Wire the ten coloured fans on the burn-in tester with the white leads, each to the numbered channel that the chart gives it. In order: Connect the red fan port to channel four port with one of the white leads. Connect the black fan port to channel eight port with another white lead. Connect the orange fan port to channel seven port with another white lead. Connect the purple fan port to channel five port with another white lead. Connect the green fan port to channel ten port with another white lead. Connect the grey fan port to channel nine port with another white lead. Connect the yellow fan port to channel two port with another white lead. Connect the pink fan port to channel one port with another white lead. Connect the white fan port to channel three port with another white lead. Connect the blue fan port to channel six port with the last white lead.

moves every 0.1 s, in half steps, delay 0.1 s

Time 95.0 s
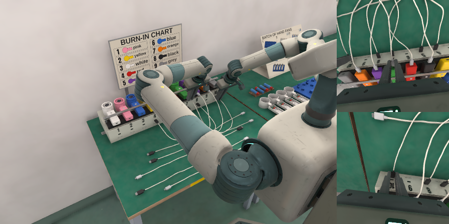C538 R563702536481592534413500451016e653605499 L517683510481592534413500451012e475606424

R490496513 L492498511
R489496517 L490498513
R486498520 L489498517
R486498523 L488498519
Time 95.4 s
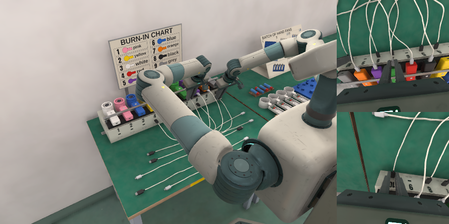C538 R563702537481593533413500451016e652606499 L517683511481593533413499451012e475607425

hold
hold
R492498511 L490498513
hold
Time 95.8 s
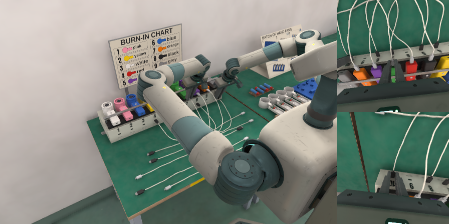C538 R562702538482593532413500451016e650606500 L516683512481593532413499451012e476607425

hold
R497498503 L497498500
R501498496 L501498493
R501498493 L503498491
hold
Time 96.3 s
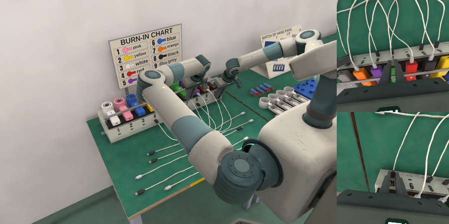C538 R562702538481592533413500451016e651606500 L516683512481592534413500451012e475607425

hold
R500498494500498500500
Re492494500
hold
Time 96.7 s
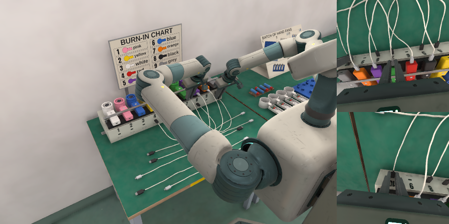C538 R562702538481592534413500451016e652606500 L516683512481592534413500451012e475607425

hold
hold
hold
R500498497500500500513 L500498494499500499513
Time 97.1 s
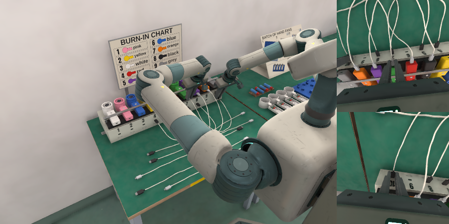C538 R562702538480592534413500451016e652604499 L516683512481592534413500451012e475607425

R499496499 L500496497
R499488499 L500488497
R500478497 L500478497500498500500
R503462494500504500500 L504464490500494500500
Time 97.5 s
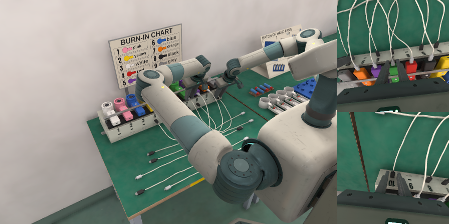C538 R562701538480592534413500451029e652604499 L516682512481592534413500451025e475606425

R506448489500510500500 L505450477500490500500e506466497
R507434484500520500500 L499450452500480500500
R510428479500532500500 L486458428500470500500
R510422476500542500500 L468478407499460499500
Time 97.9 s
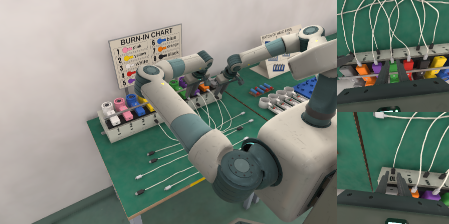C538 R563694536482592535410499456029e653601498 L517675508479592533416500445025e475602424

R510418473499546499500 L453492396497454497500
R515418470500550497500 L442500390497450497500
R521424462499550499500 L439504388497448497500
R529440450499552499500 L439506388497448497500
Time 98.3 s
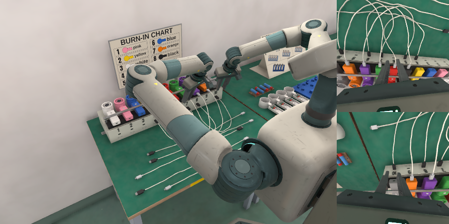C538 R565681533492592538402499480029e651593497 L510674493473593526432501427025e469598418

R537462439499552499500e487464490 L441508386497450497500
R543488430497552500500e489472492 L439508385497450497500
R546506427497550500500e490486496 L438508386497450497503
R546516427496550499500e490494499 L438506386496448496500
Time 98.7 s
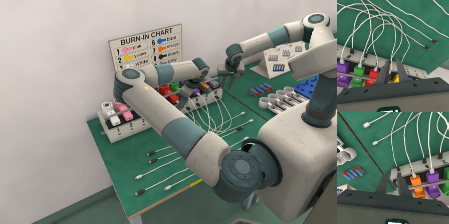C538 R571676522503593537401499511029e650586495 L499675473468593516457501410027e458597408

R547520426496550499500 L441506386496448496500e451496441
R547522426494552500500 L441506386497448497500
R546522424496552501500 L441506386497450497500
R547524426496552501500 L441508386497450497500
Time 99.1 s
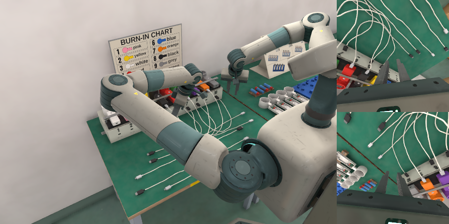C538 R578679512512593534406499535029e649586495 L491676458467594508480501402028e452596400

R547524426496550501497 L439508388499450496500
R547524426496550501497 L441514389499448496500
R547524426496550501500e500508503 L441522392500448497500
R547528429496550501500e500510503 L444544403500450497500
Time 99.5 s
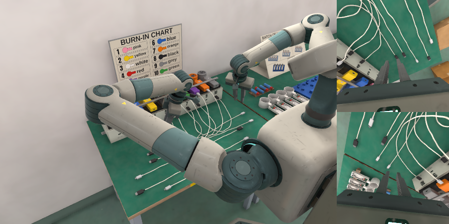C538 R585683501519594528419499559026e650587495 L482678441468595498508501400028e443597387

R549536433496552501500 L447564420500450497500
R546546444496552501500 L455584443500452497500e471552458
R545558457497552503500 L464592462500456497500e483556480
R541566475497548503500 L470588476499468499500e486550486
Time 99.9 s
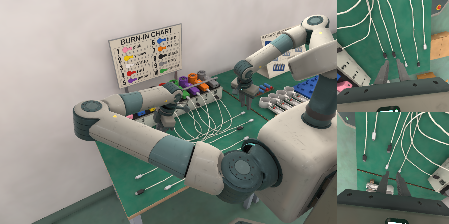C538 R592689491525595520439500579026e651589496 L474688429471595490534501406028e436604376

R537568491497544503500 L474576483500480500500
R533566501497534503500 L477558486
R531560508499522501500 L481540488
R527550510
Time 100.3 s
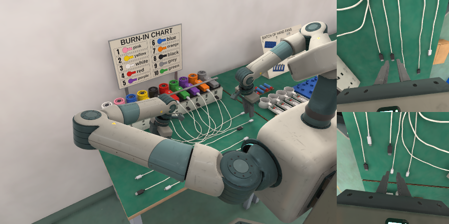C538 R598700490527595512458500591026e654597497 L469700426473595487545500411028e434611374

R523536508e520536505
R516520504501502501500
R508510500
hold
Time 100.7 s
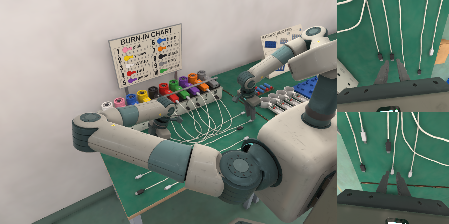C538 R601706491527596511461500592026e657602498 L468702425473595487545500411028e433613373

hold
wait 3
R503498500
L501500501
R501498501
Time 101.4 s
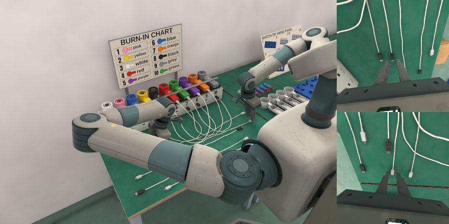C538 R601706491527596512461500592026e657603498 L468702425473595487545500411028e433613373

hold
hold
L501498499
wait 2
R501500499 L501500499499500504500
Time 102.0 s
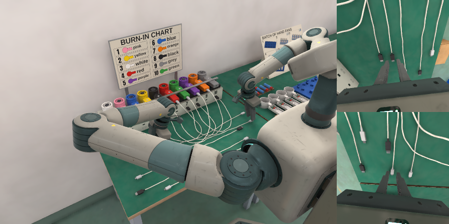C538 R601706491527596512461500592026e657603498 L468703426473595487545500411028e433613373

R501500499500498497500 L501502499496500510500
R501502499 L501506499490500519500
R501502499501496496500 L501508499486500526500
R503504497503496494500 L501512499483502531500
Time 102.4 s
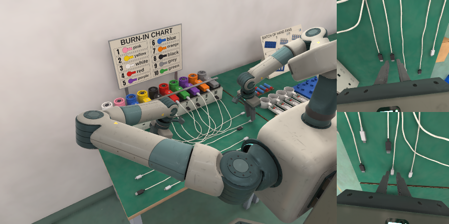C538 R601706491528595512461500592026e657603498 L468703426468593484545500411028e435613376

R503504497503496494500 L503514500481502537500
R501506496504496493500 L501514501482502538500
R501506496504494493500 L501512501482502538500
R503508497504494490500 L501512499486502534500
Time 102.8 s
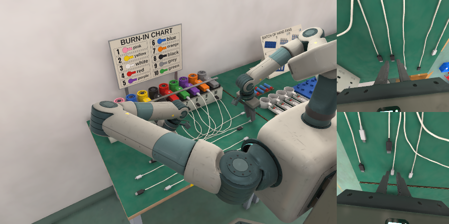C538 R602708491531594515458500591026e653603499 L468706426448582475544500410028e444615394

R503510497504494490500e476522507 L501514499488502527500
R501516499e482534507 L500518497492500517500
R500520497e496540507 L501520499496500510500
R500516497501498499500e500530506 L500516497
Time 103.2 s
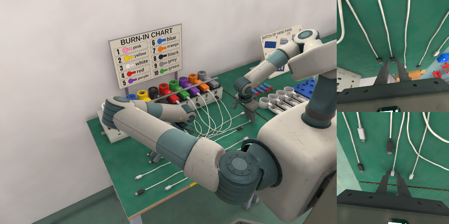C538 R602710491535592517456500590026e650607500 L468709426439573470544500410028e449619402

L501508499
hold
R500500497500500500474 L500500497500500500472
hold
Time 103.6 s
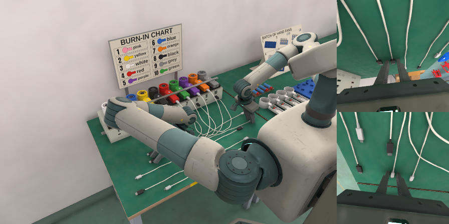C538 R602711491535592517455500589025e650609500 L468710426438573470543500410028e450619403

hold
R501498499
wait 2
R500478494 L504478496e500480500
R500456489 L510456493e509452506
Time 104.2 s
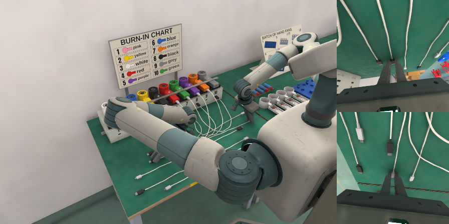C538 R602711491535592517455500590012e650609500 L468710426438573470544500410016e450619403

R497428480501496501500 L524432481500504500500e514424508
R497412472500492500500 L538416470500508500500e514418505
R495398470500486500500 L555402461500514500500e524404510
R497394477499482499500 L566398461500516500500e541394518
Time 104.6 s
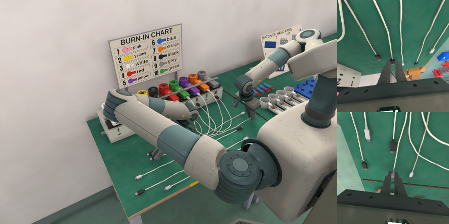C538 R602703489534592518454500589012e652604499 L471702424438573472542500409016e451610404

R499404501500474500500 L570410479499518501500e551410530
R503422525500468500500 L569430503497518500500e558430537
R508444547500460500500 L564452526497520500500e564444543
R508460558501454499500 L559468543499522499500e573446546
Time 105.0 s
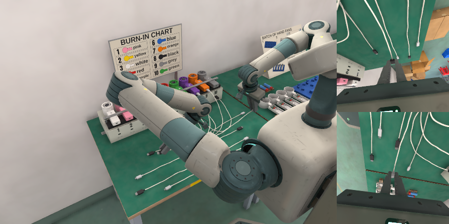C538 R601688488531592522443500582012e655594497 L482688420435573478533501405016e458596407

R509472559501452499500 L559480563500526500500e577454550
R508480555501454499500 L566484581500532500500e577472553
R506484551501458499500 L576486597500538500500e581486557
R505488549500462500500 L583486609501544499500
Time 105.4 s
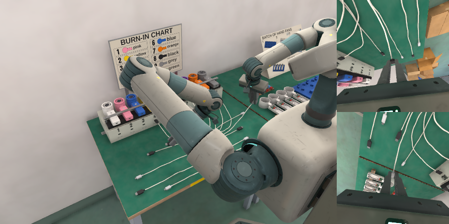C538 R602683497525592529425500566012e664592494 L491684429433573486520500402016e469588415

R506488548500462500500 L588486616501546499500
R506488545501464501500 L589488618501548499500
R506488545501464501500 L591486619503548500500
R506488545503464500500 L589486620503548500500
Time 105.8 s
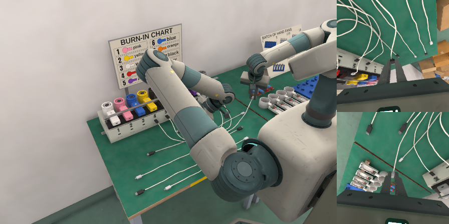C538 R603681506518592534411500546012e673594492 L506681450432573504493499400016e485587425

R505488547503462500500 L589486620503548500500
R505488547503462500500 L589486620500548500500e568500530
R505488547500462500500 L589486620501548499500e567498526
R506488545500464500500 L591484622503550500500
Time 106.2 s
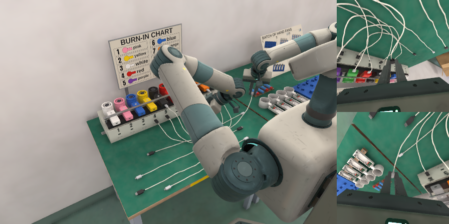C538 R604680513512592537405500530012e678595490 L518680467434573519471499404016e494587429

R506486545500464500500 L591484622503550500500e550516523
R506486545501462501500 L589484620503550500500e544524523
R505488547501462501500 L589486620501548499500
R505488547503462500500 L588486622501548499500
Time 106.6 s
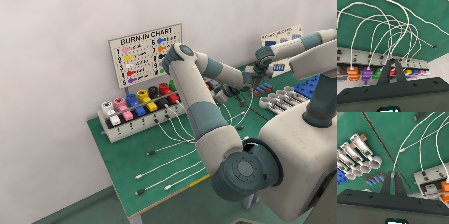C538 R605678520504592538401500510012e685596488 L533678486441573536447499415016e503588433

R505488547501464499500 L589486620501548499500
R505488547501462499500 L588484619503548500500
R506486548500462500500e528508485 L582484611503546500500
R508486552501458501500e529510484 L572488598503540500500
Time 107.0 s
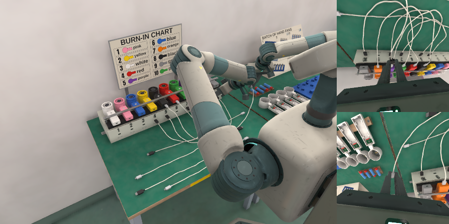C538 R606677528496592538401500490012e690598485 L547676505452573549428499431016e510591436

R508484558501456501500e525508486 L555492576501532499500
R506484562501452501500 L540502559501524499500
R508484569501456501500 L529520548501518499500
R508484569503462500500 L525544544501514499500
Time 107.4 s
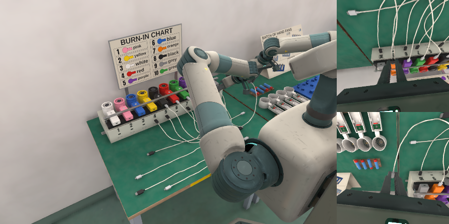C538 R607675537487592536406500467012e695600483 L557675519462573557416499446016e515594438

R506486554501474499500 L517576537
R503490534 L506604528
R499492516 L490618516e497608517
R497494506 L475614506e483604512
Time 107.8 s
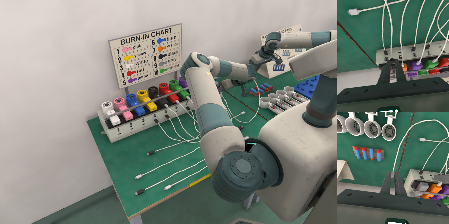C538 R608673547481592533413500451012e695601483 L560687526466573559413500451016e519606441

R497496503 L452582495e460580503
L439548488e453540496
R497498500 L443518489
R497496500 L456504494
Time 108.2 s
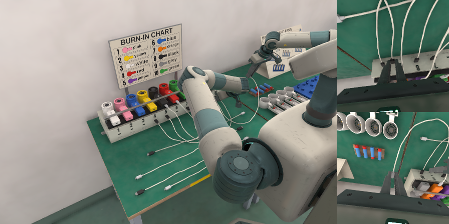C538 R608673548481592534413500451012e695600483 L554700527466573560413500451016e514615442

R497496500 L473500499
L486498503
hold
R499498499
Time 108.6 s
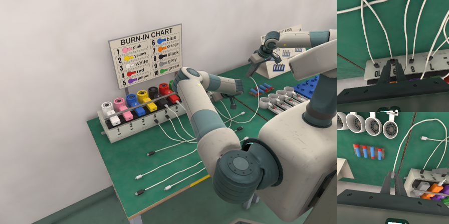C538 R608673548481592534413500451012e694600483 L549701527466573560413500451016e509615441

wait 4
R499496496 L497498497
hold
hold
L496496499
L493496502
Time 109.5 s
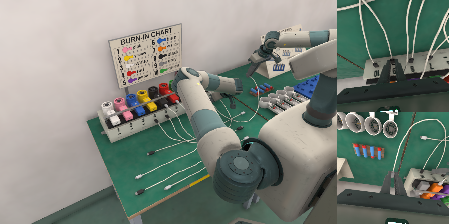C538 R608673548481592534413500451012e694600484 L548701527466573560413500451016e509615440

L492496506
L492496509
L490498513
L489498514
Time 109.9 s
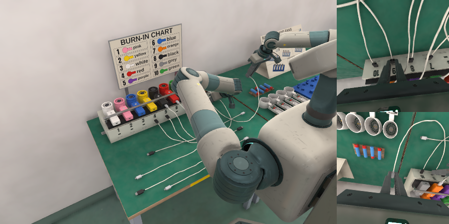C538 R608673548481592534413500451012e694600484 L547701528466573559413500451016e509615440

L488498519
L486498520
hold
L487498516
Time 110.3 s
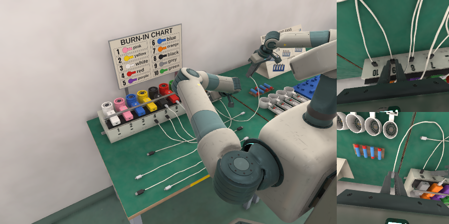C538 R608672548481592534413500451012e694600484 L547701529467574559413500451016e509615441

hold
hold
L496498499
L498498493
L500498492
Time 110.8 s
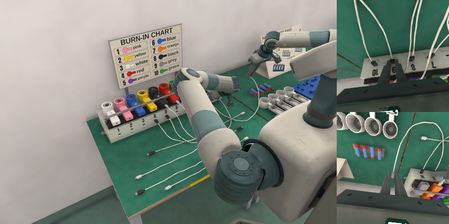C538 R608673548481592534413500451012e694600484 L546701530467574559413500451016e509615441

hold
hold
hold
hold
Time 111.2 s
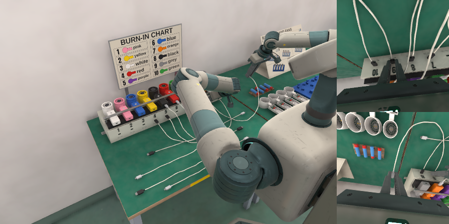C538 R608673549481592534413500451012e694600484 L546701530467573560413500451016e509615441

hold
L499498496500500500513
L499496496
L500488494
L504480493
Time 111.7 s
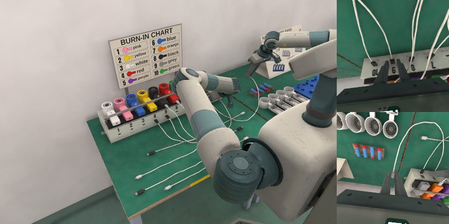C538 R608673548481592534413500451012e694600483 L546701530467573560413500451029e509615440

L521470493
L541462495
L561446498
L568428499
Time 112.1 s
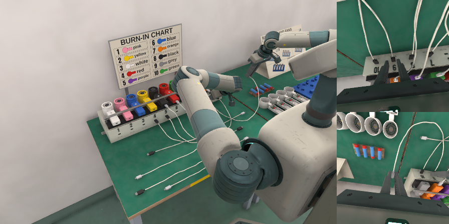C538 R607673548481592534413500451012e694600484 L548697529467573560413500451029e510613440

L554402494
R496498496 L527384481500498500500
R479498488 L485392455497488500500
R457498478 L450416429494476497500
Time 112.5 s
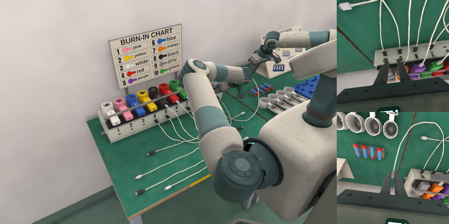C538 R608673548481592534413500451012e694600484 L557684529466573560413500451029e515605441

R433498466 L420452408491464494500
R412500456e440478528 L400478397489456492500
R393500449 L391496391489450492500
R380500442 L388504388489448489500
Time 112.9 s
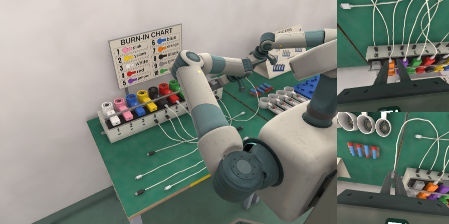C538 R599673544481592534413500451012e689599486 L548674517460575552421500438029e508596437

R373502438 L388506388489448489500
R373504438e393478535 L388508388489448489500
R378516445e393484533 L388508388491448489500
R391532458 L390508387491448489500
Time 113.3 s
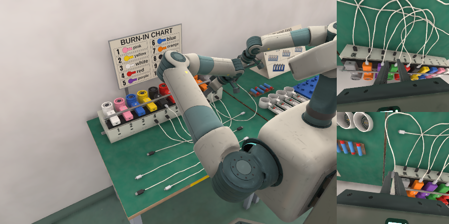C538 R580674536481592534413501451012e674594492 L531674500453581536441501420029e495594432

R419548483 L390506387493448487500
R445552505 L390506390493448487500
R468540519 L391508391494450486500
R481522523 L392508390494450486500
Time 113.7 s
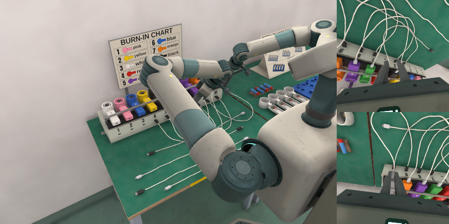C538 R565681532481592533413500451012e658596496 L512676481451585518468501405029e476594422

R488506519 L392508390494450486500
R492498511 L394506391497450486500
L392506393498450487500
L395508392498450487500e405510402
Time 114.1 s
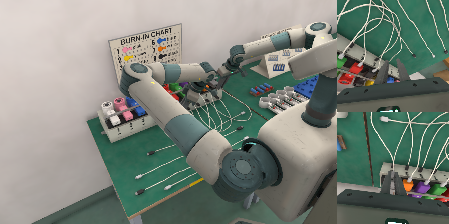C538 R563683535481592534413500451012e657597497 L497677467455589505490501400029e463595412

R499498499 L395512395500452486500
L400520399500452486500
L407546409501452487500
L420572422501452487500
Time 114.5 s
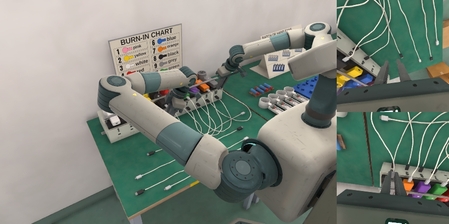C538 R563683536481592534413500451012e656597497 L479679449463593493520501402029e445598392

L437598441503454489500
L454610461506458489500e466572461
L466604475504468493500e476562473
R501498499 L471590481503480494500
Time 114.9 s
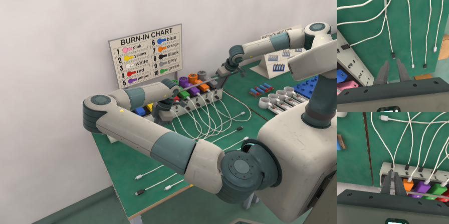C538 R563683535481592534413500451012e656597497 L470692440471595487541500409029e439606384

L476566485
L480544486
L487524490
hold
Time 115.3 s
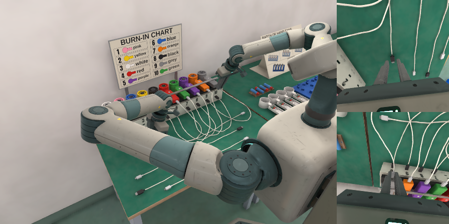C538 R563683536481592534413500451012e656597497 L465704438474596485549500413029e437613381

hold
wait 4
R501498499 L503498500
hold
hold
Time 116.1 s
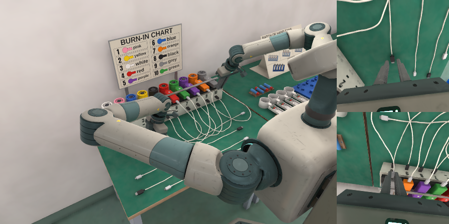C538 R563683536481592534413500451012e656597497 L465706437474596486549500413029e436614381

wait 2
R501498501
R500498506
R497498509
R496498510
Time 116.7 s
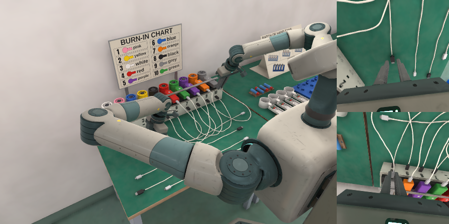C538 R563683536481592534413500451012e656597497 L465706437474596486549500413029e436614381

R493498510
R493496513
R490496516
R489496520 L501500499
